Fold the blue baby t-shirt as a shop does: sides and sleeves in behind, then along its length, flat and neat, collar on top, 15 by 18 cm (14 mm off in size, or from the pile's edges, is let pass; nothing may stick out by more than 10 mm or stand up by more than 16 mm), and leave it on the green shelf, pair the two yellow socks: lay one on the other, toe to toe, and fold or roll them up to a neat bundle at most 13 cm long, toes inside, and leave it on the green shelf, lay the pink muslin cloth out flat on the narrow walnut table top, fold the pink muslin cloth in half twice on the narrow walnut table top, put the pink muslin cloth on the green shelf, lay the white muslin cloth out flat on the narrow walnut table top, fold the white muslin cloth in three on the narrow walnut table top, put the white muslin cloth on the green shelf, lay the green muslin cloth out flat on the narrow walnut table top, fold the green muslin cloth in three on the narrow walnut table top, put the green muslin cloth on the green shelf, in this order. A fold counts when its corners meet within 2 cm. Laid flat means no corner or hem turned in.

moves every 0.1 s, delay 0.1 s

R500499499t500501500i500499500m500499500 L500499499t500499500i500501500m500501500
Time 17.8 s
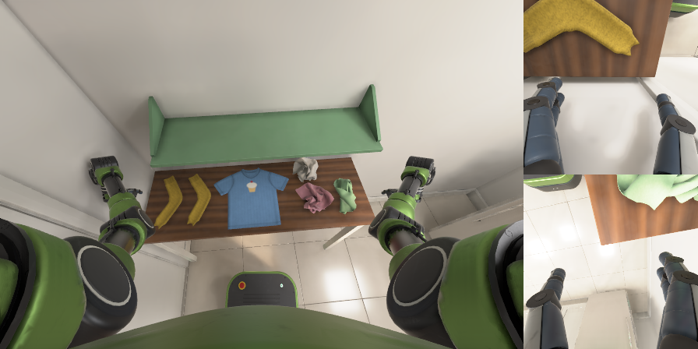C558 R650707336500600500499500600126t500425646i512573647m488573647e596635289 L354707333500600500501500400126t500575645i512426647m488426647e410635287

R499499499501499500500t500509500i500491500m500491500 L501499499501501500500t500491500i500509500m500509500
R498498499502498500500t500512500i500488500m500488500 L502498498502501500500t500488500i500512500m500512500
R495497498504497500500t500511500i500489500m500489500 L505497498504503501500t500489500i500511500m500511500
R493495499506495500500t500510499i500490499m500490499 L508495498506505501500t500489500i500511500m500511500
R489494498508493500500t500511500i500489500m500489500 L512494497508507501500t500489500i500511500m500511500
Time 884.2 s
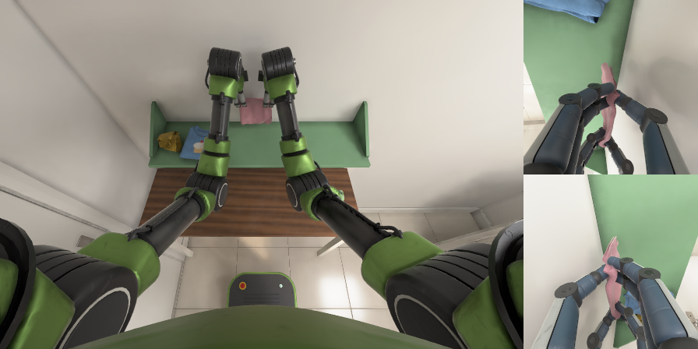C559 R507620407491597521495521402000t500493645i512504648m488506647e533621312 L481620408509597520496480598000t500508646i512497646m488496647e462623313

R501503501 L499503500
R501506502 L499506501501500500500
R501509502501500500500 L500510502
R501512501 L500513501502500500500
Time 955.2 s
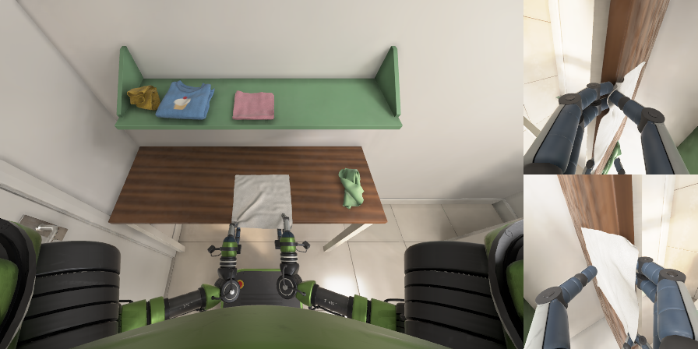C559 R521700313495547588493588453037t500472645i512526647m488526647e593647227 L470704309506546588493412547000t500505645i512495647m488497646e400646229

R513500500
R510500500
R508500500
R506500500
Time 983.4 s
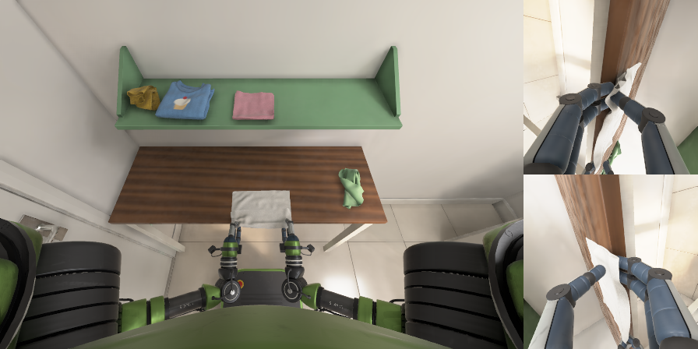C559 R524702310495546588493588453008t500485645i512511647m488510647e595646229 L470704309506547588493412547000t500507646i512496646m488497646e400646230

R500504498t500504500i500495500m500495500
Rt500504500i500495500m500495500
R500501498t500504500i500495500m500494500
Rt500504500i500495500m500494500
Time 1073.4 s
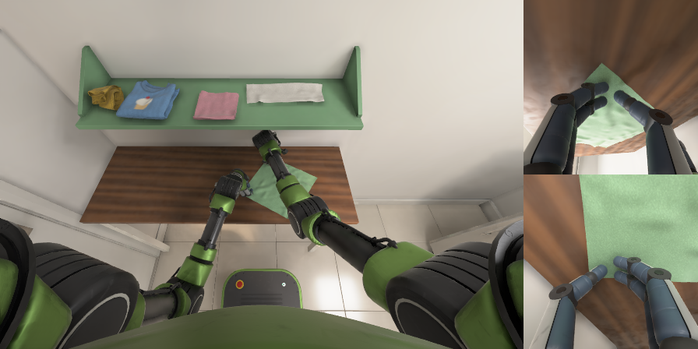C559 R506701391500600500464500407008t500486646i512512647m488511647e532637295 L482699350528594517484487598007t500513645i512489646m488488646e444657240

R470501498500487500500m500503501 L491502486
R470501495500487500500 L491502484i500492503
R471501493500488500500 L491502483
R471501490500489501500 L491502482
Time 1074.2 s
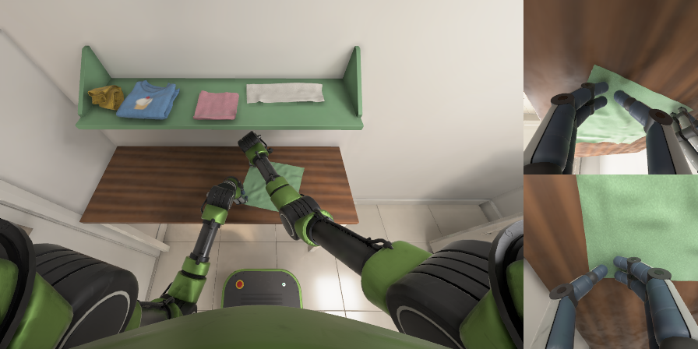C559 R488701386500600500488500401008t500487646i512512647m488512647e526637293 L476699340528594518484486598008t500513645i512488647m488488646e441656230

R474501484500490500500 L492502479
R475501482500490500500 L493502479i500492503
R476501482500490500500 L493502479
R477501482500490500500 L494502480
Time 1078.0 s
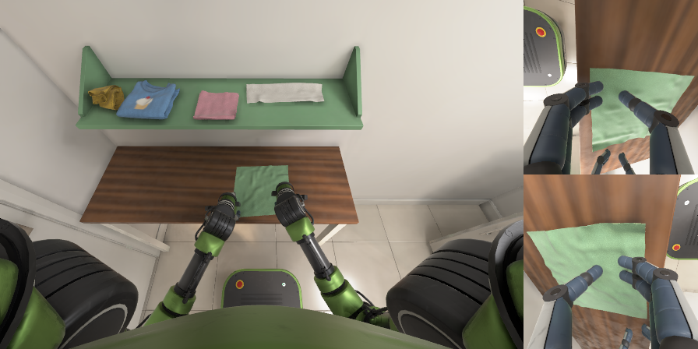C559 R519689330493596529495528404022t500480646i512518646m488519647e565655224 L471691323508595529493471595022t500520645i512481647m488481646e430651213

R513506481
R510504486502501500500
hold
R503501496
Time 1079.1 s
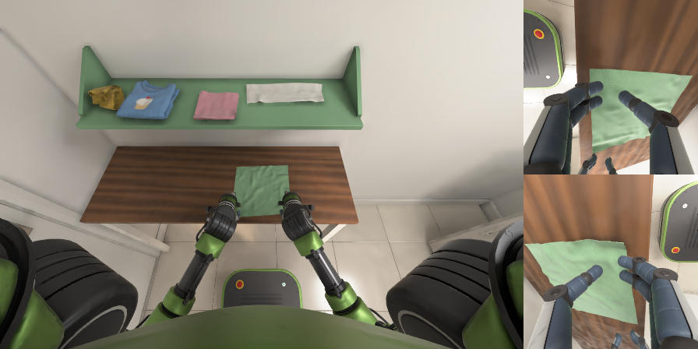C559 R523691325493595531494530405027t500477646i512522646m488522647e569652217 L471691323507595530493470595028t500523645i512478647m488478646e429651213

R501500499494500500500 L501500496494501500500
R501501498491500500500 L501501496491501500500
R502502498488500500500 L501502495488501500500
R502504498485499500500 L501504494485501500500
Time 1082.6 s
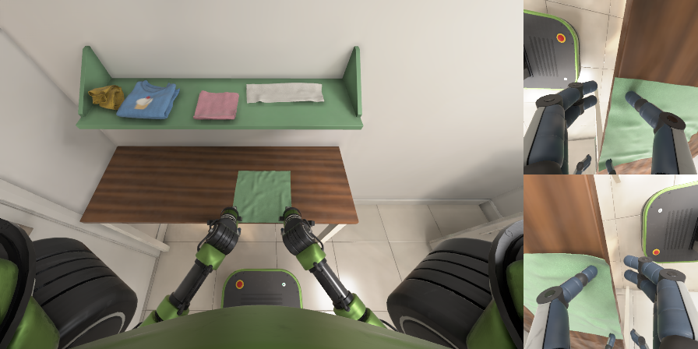C559 R524702310494597524494523403036t500473645i512526646m488526647e579648211 L472702310506597524494476597039t500529646i512473647m488474646e420647208

R499505492514500500500 L500506491514500499500
R499504493512500500500 L500505493512500500500t500496499
R500504495510500501500t500501500 L501504494510500500500
R500503496508500501500 L501503496507500500500
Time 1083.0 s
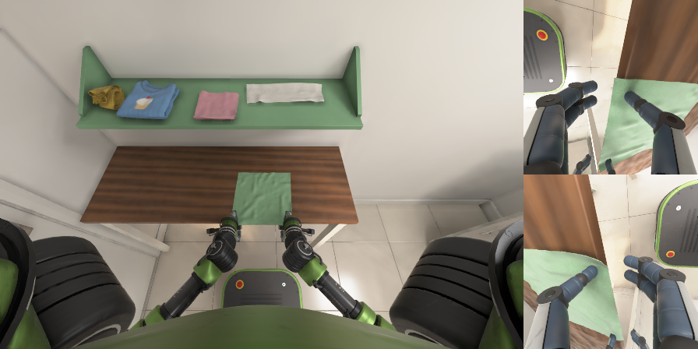C559 R523704308494592538493538408036t500473645i512526646m488526647e587645211 L472704308507592538493462592037t500528646i512473647m488474646e412644207

R500502497506500500500 L500503497505500500500
L500502498
hold
hold
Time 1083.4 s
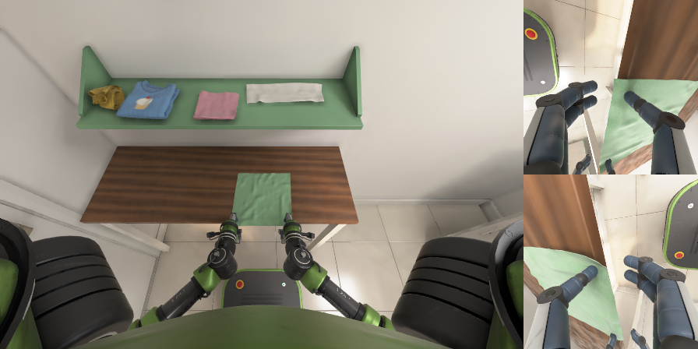C559 R524704307494590544493543410036t500473646i512526646m488526647e590644212 L472704307506590544493457590037t500527645i512473647m488474646e409643208

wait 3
Rt500501500
R500501501t500500499
hold
hold
Rt500500501
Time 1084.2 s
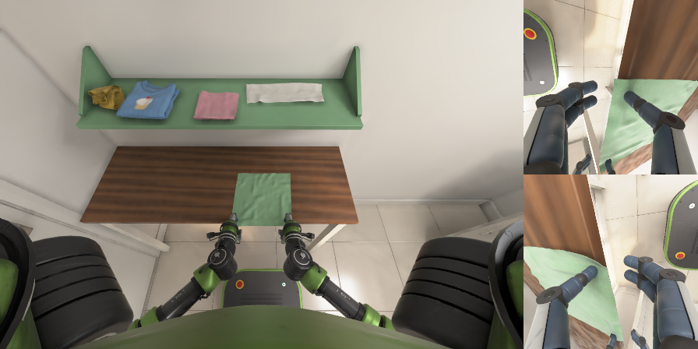C559 R524704307494590544493544410036t500473645i512526646m488526647e590644212 L472704307506590544493456590037t500527645i512473647m488474646e409643208

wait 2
R500501500501500500500 L500501499501500499500
R500501500502500500500 L499501499503500500500
R501501499505500500500 L499501499505500500500
R502501499507500500500t500499500 L498501499507500500500
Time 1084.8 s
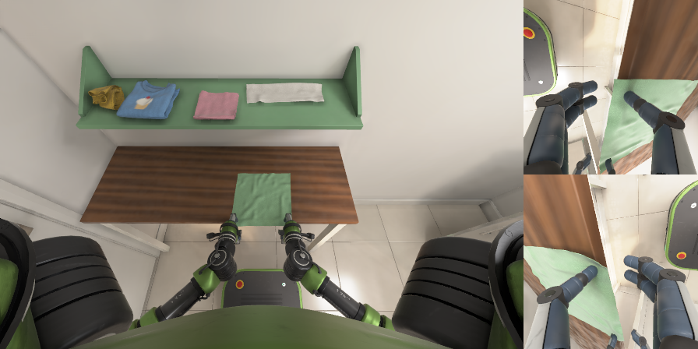C559 R524704307494589546493546411036t500473646i512526646m488526647e590644212 L471704307507588546493454589036t500527645i512473647m488474646e408643208

R502501498510500500500 L498501498510500500500t500499500
R502501498512499500500 L498501498512501500500
R501501498515499499500 L499501498515501501500
R500501499517499499500 L499501498517501501500t500501500
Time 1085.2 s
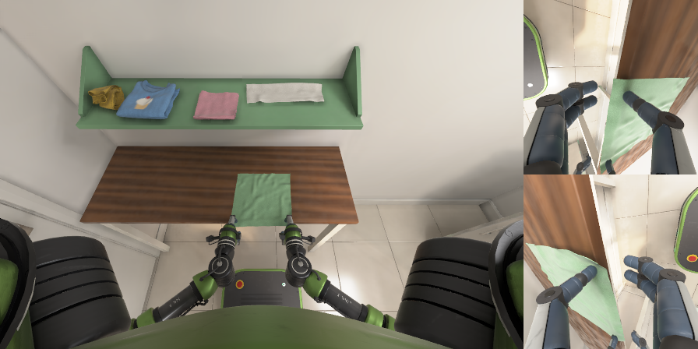C559 R524705307494583556494556417037t500472646i512526646m488526647e595643215 L471704306506582556494444583035t500526645i512473647m488474646e403642211

R499502499518500500500 L501502499518500500500t500502500
R498503499519500500500t500501500 L502503499519500499500
R497504500519501500500 L504504500519500499500
R495504500519501500500 L506504500519500500500
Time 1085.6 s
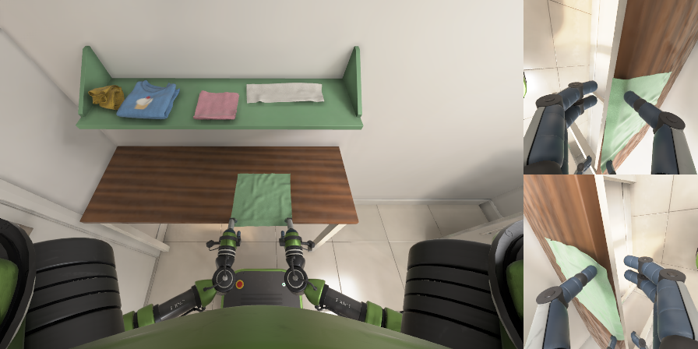C559 R524705307494570571494571430037t500472646i512526646m488526647e598644223 L471705307506570572494429570037t500528645i512473647m488474646e399642219

R494504501519501500500 L507504501519499500500
R493505501519500500500 L507505501519499500500
R492504502519500500500 L508504502519499499500
R491504503518500500500 L509503503518500499500
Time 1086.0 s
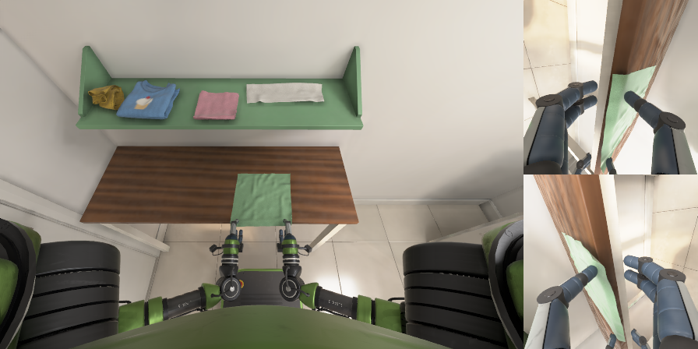C559 R522706308494553584494584446036t500473646i512526646m488526647e595647230 L473706307506553585493416553037t500528645i512473647m488474646e402646228

R491502504517500500500 L510502504517500500500
R491502506516500501500 L510501506516500500500
R493500506513500500500 L507500506513499500500
R496499506509501500500 L504499506509499500500
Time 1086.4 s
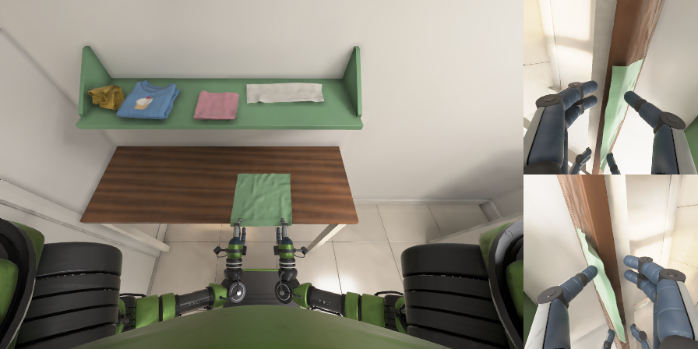C559 R519707309494537593493592462036t500473646i512526646m488526647e588650233 L476706309506537593493408538037t500528645i512473647m488474646e409649231

R498497504505501500500 L502497504
R500497503503501500500 L501497503503500500500
R500497502 L500497502
hold
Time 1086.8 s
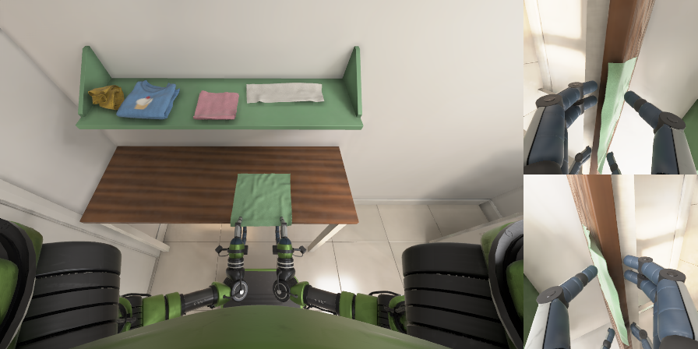C559 R519706311495533594493594467036t500473646i512526646m488526647e586651233 L477705310505533594493406533037t500528645i512473647m488474646e411650231

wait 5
L500500500
hold
hold
R500499499 L500499500
R500497499499499500500 L500498500499500500500
R500495500498499500500 L500495500498500500500
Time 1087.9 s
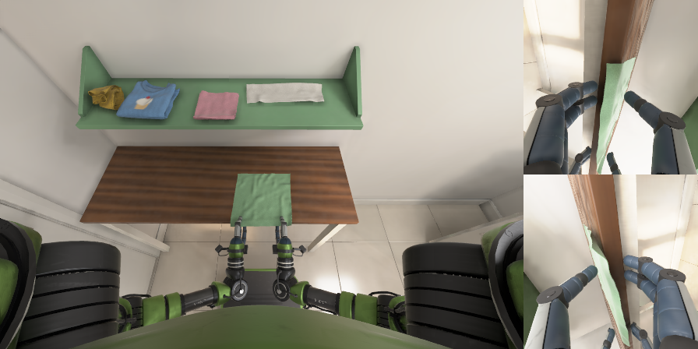C559 R519705311495533594493594467036t500473646i512526646m488526647e586651233 L476705311505532594493406533037t500528645i512473647m488474646e411650230

R500493500497500500500 L500493500497500500500
R501491500496500500500 L499491500496500500500
R503489500494500500500 L498489500494500500500
R506488500493500500500 L495489500493500500500
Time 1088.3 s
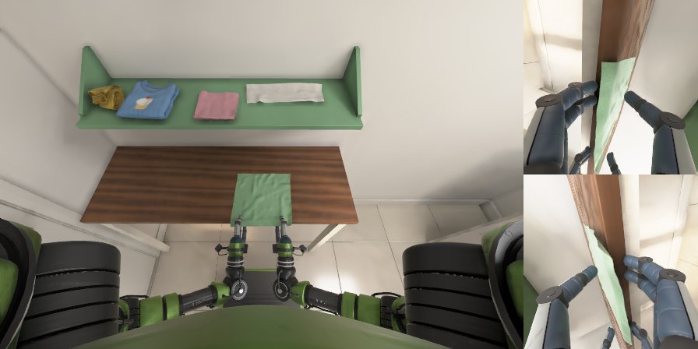C559 R519703311495536593493593464037t500473646i512527647m488527647e589650232 L476703311505536593493407536038t500528645i512472647m488473647e408649229

R509489500493500500500 L493489500493500500500
R512492500493500500500 L490491501493500500500
R513493501494499500500 L488493501494501500500
R514496501 L488495500
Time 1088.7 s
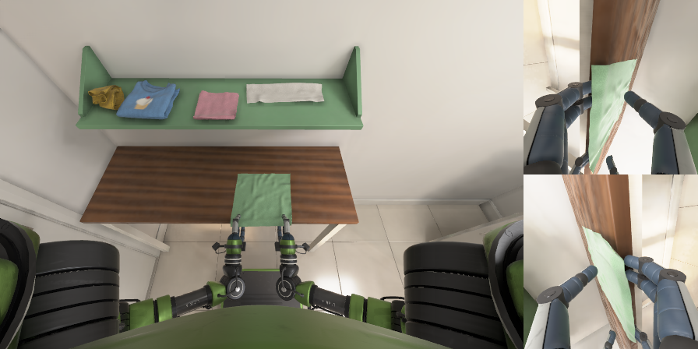C559 R522700311495544590493589456037t500473646i512527647m488527647e593647228 L474700311505544590493411544038t500528645i512473647m488473646e404646225

R513497500498500500500 L488497499497500500500
R512498500499500500500 L490498499
R510499501499500500500 L492499500499500500500
R508499501 L494500500
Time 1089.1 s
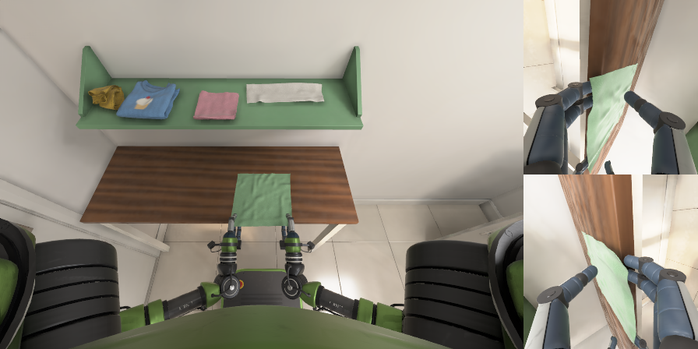C559 R526699311494546589493588454037t500473646i512527647m488527647e596645224 L470699311506546588493412547038t500528645i512473647m488473646e402645222

R505500500 L495500500
L497500499
R501500500
hold
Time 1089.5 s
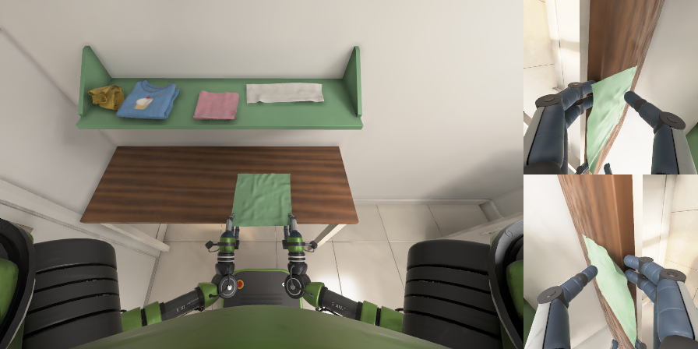C559 R527699312494546588493588453037t500473646i512527647m488527647e596645222 L469699311506546588493412547038t500528645i512473647m488473646e401644220

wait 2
R499500499t500506500i500495500m500495500 Lt500495500i500505500m500505500
R498500499 L501501499
R498501498i500495500m500495500 L501502498i500505500
R499502498t500506500i500495500m500495500 L501503498t500495500i500505500m500505500
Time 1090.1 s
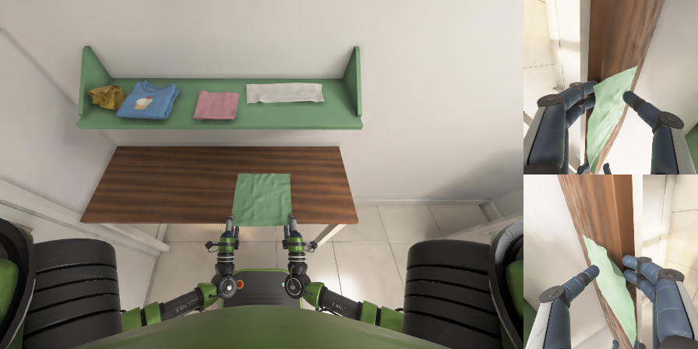C559 R527700311494546588493588453027t500478646i512523647m488523647e596645223 L469700311506546588493412547029t500523645i512477647m488477646e401644221

R499503498t500506500i500495500m500495500 L501503498t500495500i500505500m500505500
R500503498i500495500m500495500 L501503498t500495500i500505500
R500503498t500506500i500495500m500494500 L501503498t500495500i500505500m500505500
R500503498t500506500i500495500m500494500 L500503498t500495500i500505500m500505500
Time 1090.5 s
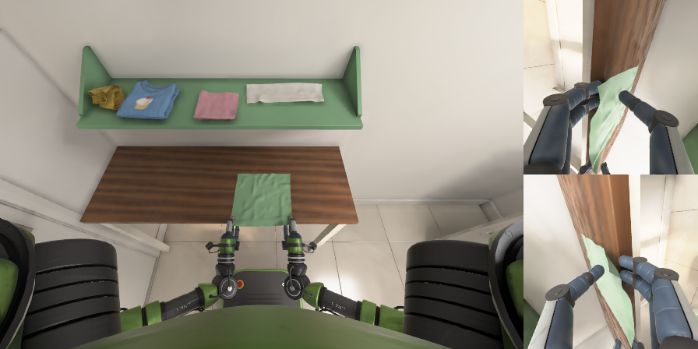C559 R527700311494546588493588453018t500483646i512518647m488518647e596645224 L469701310506546588493412547020t500519645i512482647m488482646e401644222

R499503498t500506500i500495500m500494500 L500503498t500495500i500505500m500505500
R499503498t500506500i500495500m500494500 L500503498t500495500i500505500m500505500
R499503498t500506500i500495500m500493500 L500503498t500495500i500505500m500505500
R500504498t500506500i500495500m500493499 L500504498t500495500i500505500m500505500
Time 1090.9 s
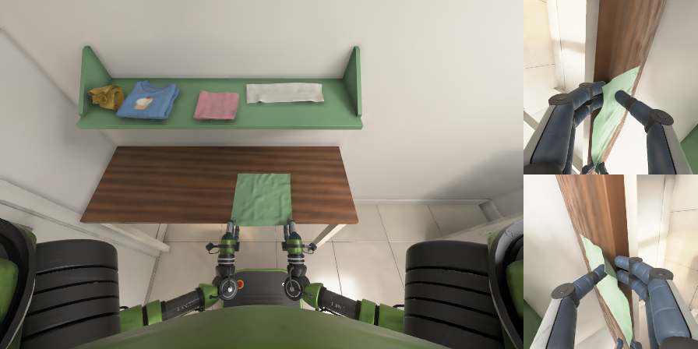C559 R527702310494546588493588453004t500491646i512512647m488512647e596645225 L469702310506546588493412547007t500512645i512488647m488488647e401645223

R500504498t500506500i500495500m500493499 L500504498t500495500i500506500m500505500
R500503498t500506500i500495500m500493499 L501504498t500495500i500506500m500505500
R500503498i500495500m500493500 L501503498t500495500i500506500m500505500
R500503498t500502499i500494500m500492499 L501503498t500495500i500506500m500505500
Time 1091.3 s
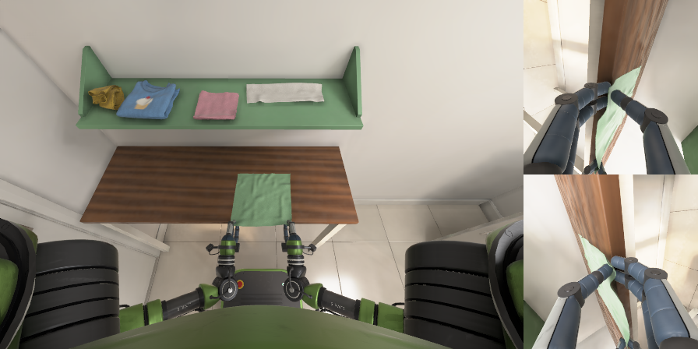C559 R527702310494546588493588453000t500495647i512508647m488509648e596645226 L469703309506546588493412547000t500508646i512493647m488492647e401645224

R500503498i500494499m500491498 L500502498t500494500i500507499m500505500
Rt500505498i500495499m500494498 L500502498t500498499m500506499
Rt500515494i500493496m500489495 Lt500488495i500511495m500508497
R500501500t500523488i500487493m500483491 Lt500479489i500518491m500515493
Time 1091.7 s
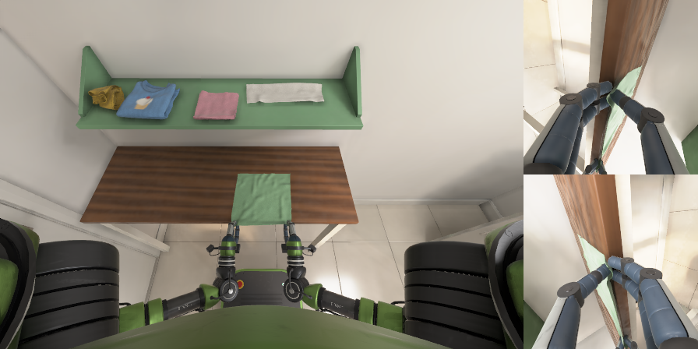C559 R527703309494546588493588453000t500492648i512505647m488506649e596646227 L470703308506546588493412547000t500508647i512494649m488496648e401645226

Rt500529483i500482490m500478488 Lt500472483i500523487m500519489
Lt500472484i500522488
hold
R500501500499500500500
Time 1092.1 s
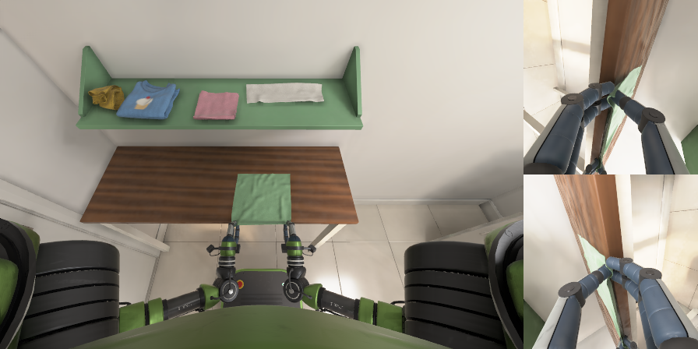C559 R527703309494546589493588454000t500494647i512502646m488506648e596646227 L470703309506546589493412546000t500507646i512497647m488497647e401645226

hold
hold
hold
R500501500499500500500 L499501500498500500500
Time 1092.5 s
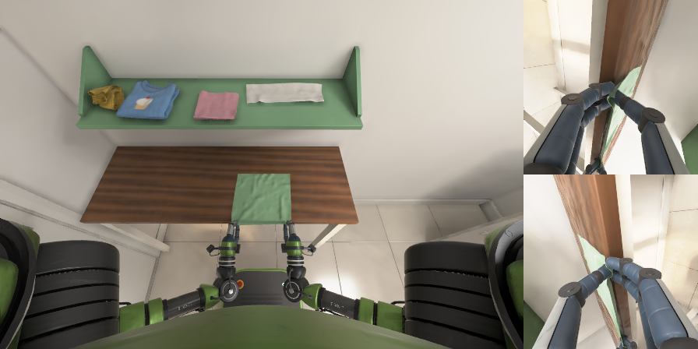C559 R527703309494546588493588453000t500494647i512502646m488506648e596646227 L470703309506546589493412546000t500507646i512497647m488497647e401645226

R500500500497500500500 L499500500497500500500
R500498500495500500500 L499498500494500500500
R500495501493500501500 L499495501492500500500
R500492502490500501500 L499492501490500500500
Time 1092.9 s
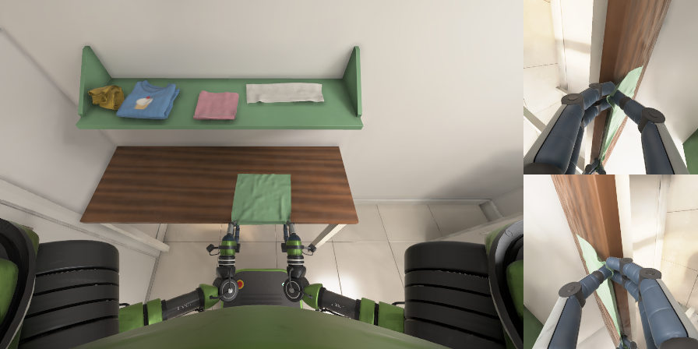C559 R527702309494551586493585449000t500495647i512502646m488506648e597645226 L470702309506551586492415552000t500506646i512497647m488497647e400644224

R500489504488500501500 L500488503488500500500
R500485505486500501500 L500485504486500500500
R500482508485500501500t500523487i500487493m500481490 L500482507484500499500
R500480511484500500500t500524486i500486493m500480490 L500480510483500499500
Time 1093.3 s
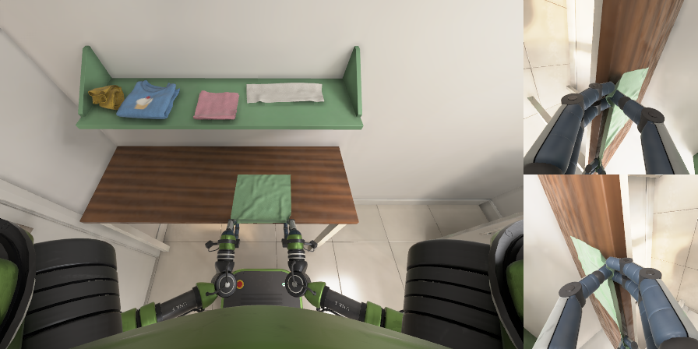C559 R527699310494562578492578438000t500495646i512502646m488506648e598643219 L470699310506562578492422563000t500506646i512497647m488497647e399642217

R501478514483500500500i500486492m500480489 L500478513483500500500
R501479516483499500500t500525485i500485492m500479489 L501479516483501500500
R501480518483499500500t500526484 L501480518484501500500
R501482520483499501500 L501482521484501500500
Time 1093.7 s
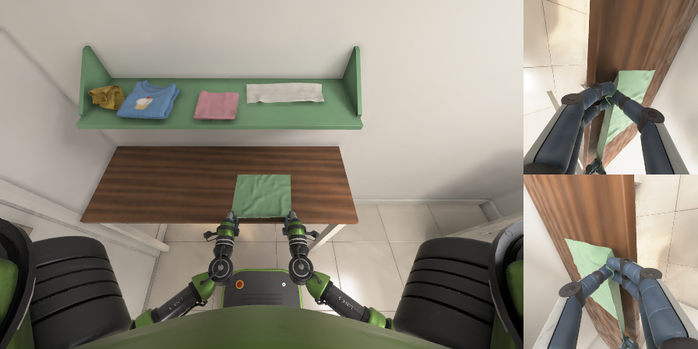C559 R527693315494576565492564424000t500496646i512503646m488506648e591643209 L470693314506576564492436576000t500506646i512497647m488497646e407642207

R501483522483499501500 L501483522484501500500
R501484524484499501500 L501485524483501500500
R501486524484499500500 L501486524483501500500
R501490524483499500500 L502489524483501500500
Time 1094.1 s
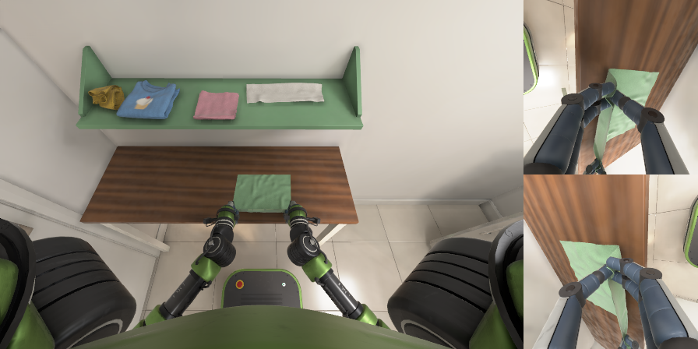C559 R527689322494586550492549413000t500496646i512503646m488506648e578647208 L470689321506587550492451587000t500506646i512497647m488497646e420647206

R500493524483499500500 L502493523483501500500
R500496523483498500500 L502496523483501500500t500475485
R500498522483498500500 L501498522483502500500
R501500521482498500500 L501500521483502500500
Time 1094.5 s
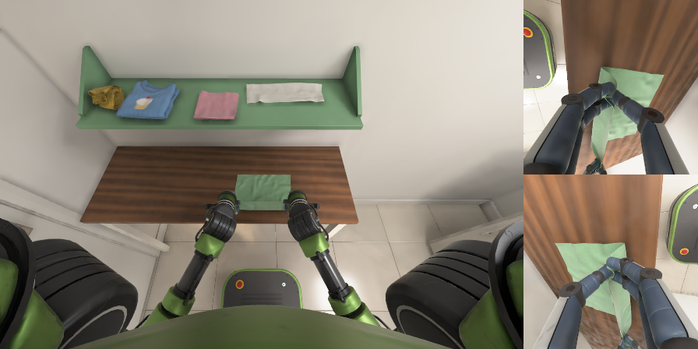C559 R527687329493594533493532406000t500496646i512503646m488506648e566653217 L470687328507594533493468594000t500506646i512497647m488497646e431652216

R501501520482499500500 L501501520482501500500
R501502520482499500500 L501502520482501500500
R500502519483499500500 L501502520482501500500
R501503519483499500500 L501503519483501500500
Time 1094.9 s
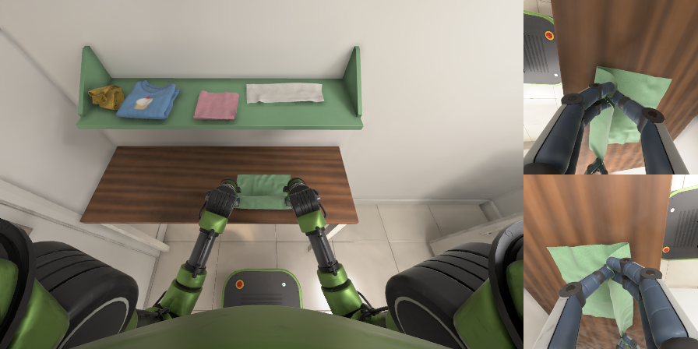C559 R527688335493599514494513401000t500496646i512503646m488506648e558656231 L471688334507599514494487599000t500506646i512497647m488497646e440656230

R501504518483499500500 L501504518483501500500
R501505517483499500500 L501505517483501501500
R501507516483499500500 L500507517483501501500
R501509516483500500500 L501509516483500500500
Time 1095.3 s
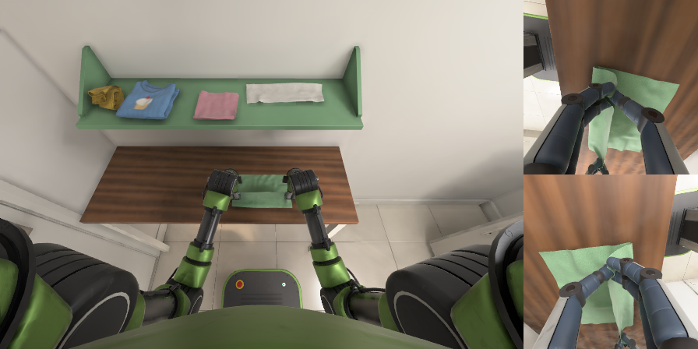C559 R528690340493600495495495400000t500496646i512503646m488506648e553657245 L471690339507600495495505600000t500506646i512497647m488497646e445657244

R500510515483500500500 L500511515483500500500
R500510514484500500500 L500510513484500500500
R500510511485499500500 L500510511485501500500
R500509509487499500500 L500509508487501500500
